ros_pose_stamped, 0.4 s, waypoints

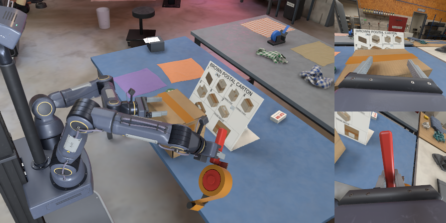R 529 -575 275, 73 -7 -68, 28 -88 39, 22. L 541 -144 216, 95 -29 -8, -29 -96 0, 100. Base. Camera -39 -1156 1083, 41 68 -61, 86 -51 1
right_pose: {position: {x: 0.5292, y: -0.5752, z: 0.2750}, orientation: {x: 0.892, y: 0.212, z: 0.379, w: 0.127}}
right_gripper: {position: 0.0218}
left_pose: {position: {x: 0.5414, y: -0.1443, z: 0.2159}, orientation: {x: 0.727, y: -0.108, z: 0.670, w: 0.100}}
left_gripper: {position: 0.0999}
base: {forward: 0.0000, left: 0.0000, turn_left: 0.000}

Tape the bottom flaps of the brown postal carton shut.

right_pose: {position: {x: 0.5478, y: -0.5757, z: 0.2678}, orientation: {x: 0.896, y: 0.081, z: 0.416, w: 0.131}}
right_gripper: {position: 0.0000}
left_pose: {position: {x: 0.5432, y: -0.1532, z: 0.2119}, orientation: {x: 0.728, y: -0.095, z: 0.673, w: 0.089}}
base: {forward: -0.0001, left: -0.0001, turn_left: 0.000}
